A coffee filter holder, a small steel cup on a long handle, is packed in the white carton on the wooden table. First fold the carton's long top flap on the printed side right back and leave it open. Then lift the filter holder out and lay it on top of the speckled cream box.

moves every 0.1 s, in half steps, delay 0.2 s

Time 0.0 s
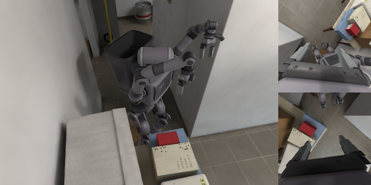C547 R562705450500600500558500582094e499685457 L611705520494593463420473447094e605698597

hold
R500494500 L500494500
R500480500e502482500 L500480500e500482500
R500464500e500464500 L500464500e500464500
R500454500e500454500 L500454500e500454500
R500452500e502456500 L500452500e499454498
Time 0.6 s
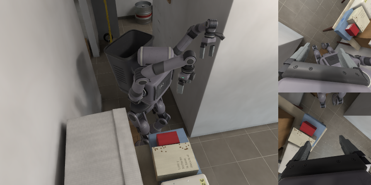C547 R562702450500600500558500582094e500684457 L611702520494593463420473447094e605697597

R500458500e500456500 L500456500e500456500
R500470500e494460499 L500470500e503464505
hold
hold
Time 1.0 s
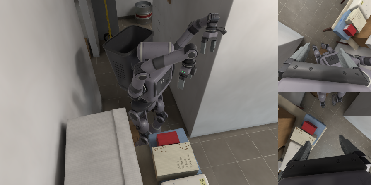C547 R562692450500600500558500582094e500675457 L611692520494593463420473447094e605687597

hold
hold
hold
hold
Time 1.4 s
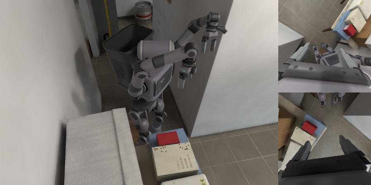C547 R562692450500600500558500582094e499672457 L611692520494593463420473447094e605685598

R506498508505498497500
R515496522512494493500
R527490541524488487500
R537480560535484482500e515506489
R543466576547480476500e517508490
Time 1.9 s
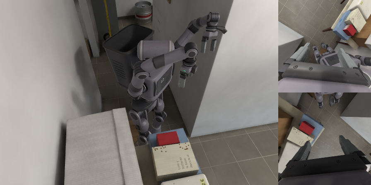C547 R564691453504600506555493583094e500672456 L611692520494593463420473447094e605685597

R544450591556476472500e520510484
R538428598565474468500e521514480
R528406597572474468500e522516478
R514384588578472467500e524518477
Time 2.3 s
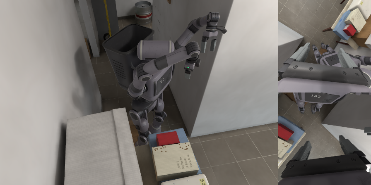C547 R573683470517589541537455581094e503674454 L611692520494593463420473447094e605685598

R498366569581472470500e525520475
R483356545581472472500e523520475
R470358522578474476500e520518476
R463366499573476480500e517518479
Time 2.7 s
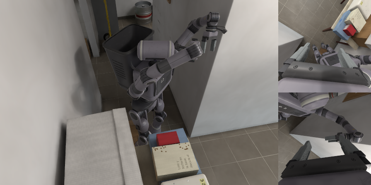C547 R574658487520549585509413548094e509677449 L611692520494593463420473447094e605685597

R461382482563478484500e516516483
R466404471552482488500e514512485
R472428471539486491500e509510488
R480454479526490494500
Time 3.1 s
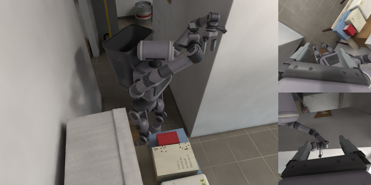C547 R566632486507501600491400502094e513681445 L611692520494593463420473447094e605685597

R490478489513494497500
hold
hold
R496500499
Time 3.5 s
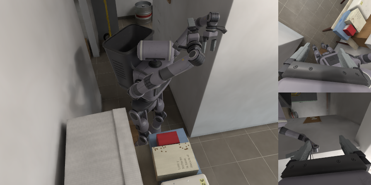C547 R563623482500485599488402485094e514683444 L611692520494593463420473447094e605685597

R476496496501494496500
R449492490502486492500
R419488485503478488500
R400486480503472486500
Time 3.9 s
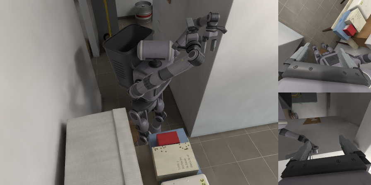C547 R560623481497485599487402484094e514683443 L611692520494593463420473447094e605685597

R388484477504468484500
R385484474502466482500e470498489
R383488472502466482500e474500488
R383492472500466482500e478506482
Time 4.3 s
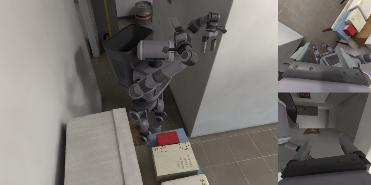C547 R539620477475484596481404479094e507683438 L611692520494593463420473447094e605685597

R386500468498466481500e485512478
R392506464496466481500e489512479
R394514460496466483500e493516478
R397520459492466482500e499518479
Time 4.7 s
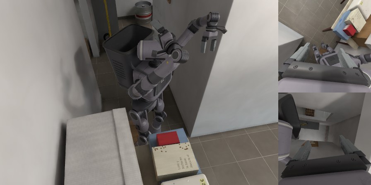C547 R514619471451489587473407474094e502684435 L611692520494593463420473447094e605685597

R400526455491468479500e503520480
R404530454491468479500e507518481
R410536454489468479500e508518483
R417540451487470476500e511514490
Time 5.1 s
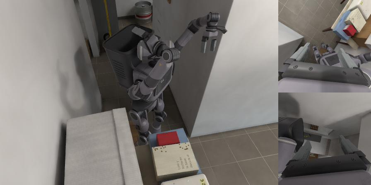C547 R493624461432502573467410472094e501688430 L611692520494593463420473447094e605685597

R421542450487472476500e514512493
R426546449485472478500e517512496
R435548447483472477500e517508498
R441550447483474475500e516504500
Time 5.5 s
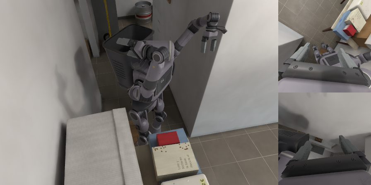C547 R478631453421518559459413472094e503691427 L611692520494593463420473447094e605685597

R445554448482476473500e521504505
R451556447481476475500e531502509
R458556445479478474500e529498515
R464554444480478473500e524494518
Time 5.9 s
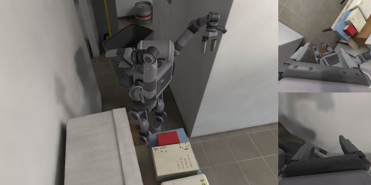C547 R463644440417541538448418475094e507693427 L611692520494593463420473447094e605685597

R468554445480480473500e522490522
R474554446480482473500e517488523
R482552446480482473500e513486524
R486548447478482472500e509484523
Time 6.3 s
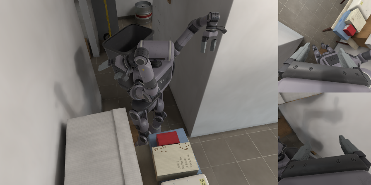C547 R456655429423561519437426478094e512692431 L611692520494593463420473447094e605685597

R490548448478484470500e507482522
R494546449478486470500e506480526
R502544451478486470500e505480530
R505542452478488470500e502478533
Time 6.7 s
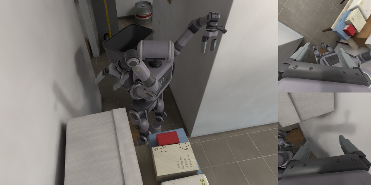C547 R454666418436577500425437480094e514689435 L611692520494593463420473447094e605685597

R507538452478488470500e500476535
R509536453478490470500e495474536
R511532455479490468500e491474537
R515528456479490468500e486474534
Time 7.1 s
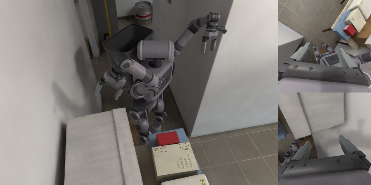C547 R455674408455588483414452482094e515684442 L611692520494593463420473447094e605685597

R518524459479492468500e486480523
R520520460481492469500e484486515
R522516460481492467500
R522514462481492467500
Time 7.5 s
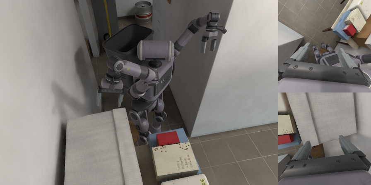C547 R459680399477592467406470482094e513679448 L611692520494593463420473447094e605685597

R523512464481494467500
R525510465481494469500
R524508467481494469500
R522508470482496471500
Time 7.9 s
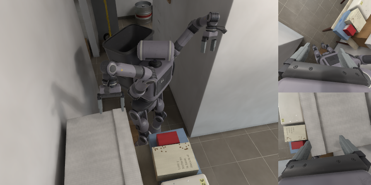C547 R464683391501589455402491480094e509677450 L611692520494593463420473447094e605685597

R516506477487496478500
R512504484491498486500
R506500491496498493500
hold
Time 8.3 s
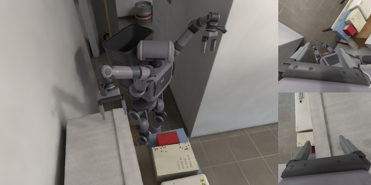C547 R468684385519582445403507477094e508676451 L611692520494593463420473447094e605685597

hold
hold
R502504500
R504508501
R506508501
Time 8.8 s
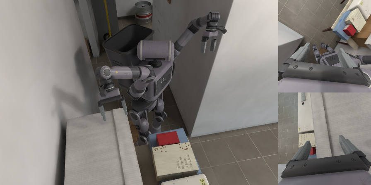C547 R468684384521581445403509476094e507676452 L611692520494593463420473447094e605685597

R508508500
R508510500
R508510502
R508508502
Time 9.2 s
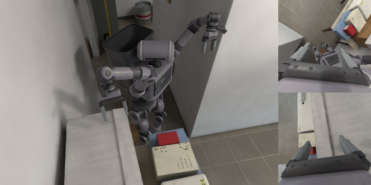C547 R469686385521581445403508476094e509677452 L611692520494593463420473447094e605685597

R506508501
R506510501
R506510501
R508510500
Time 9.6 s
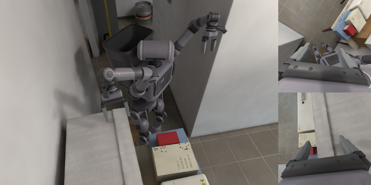C547 R471688385521581445403508476094e511677452 L611692520494593463420473447094e605685597

R508508500
R508510502
R506510501
R506510501
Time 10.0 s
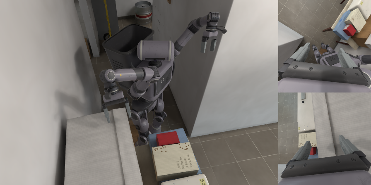C547 R472690385521581445403508476094e514678452 L611692520494593463420473447094e605685597

R506508501
R508508502
R508510500
R506510499
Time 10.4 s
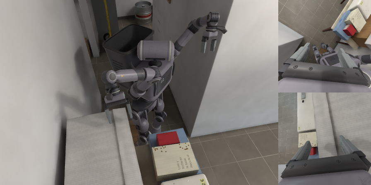C547 R474692385521581445403508476094e516679453 L611692520494593463420473447094e605685597

R504510501
R502512500
R500512500
R500512500
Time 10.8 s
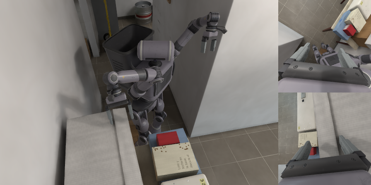C547 R475694385521581445403508476094e518680453 L611692520494593463420473447094e605685597

R500510500
R500510500
R500500500
hold
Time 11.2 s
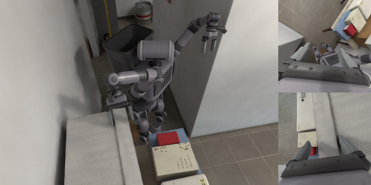C547 R475696385521581444403508476094e519680453 L611692521494593463420473447094e605685597

hold
hold
hold
hold
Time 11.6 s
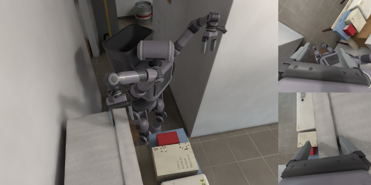C547 R475696385521581445403508476094e519680453 L611692521494593463420473447094e605685597

R506498499
R512498501
R516498502
R514498503
R512498503
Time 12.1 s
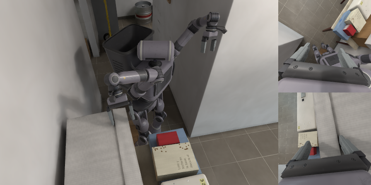C547 R477696386521581445403508476094e519680453 L611692520494593463420473447094e605685597

hold
hold
hold
R506496501
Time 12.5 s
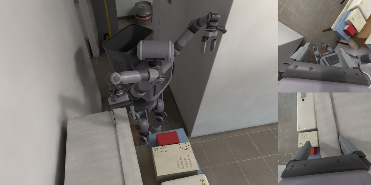C547 R477696386520581445403508477094e521681454 L611692520494593463420474447094e605685597

R508494502
R508488502
R510484502
R512480503
R512478503
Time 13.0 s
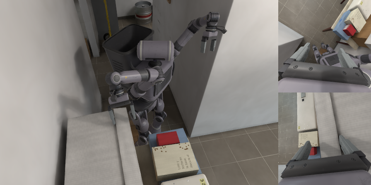C547 R478695386520581445403508477094e520681454 L611692520494593463420474447094e605685597

R514476503
R517476504
R521474505
R523472506
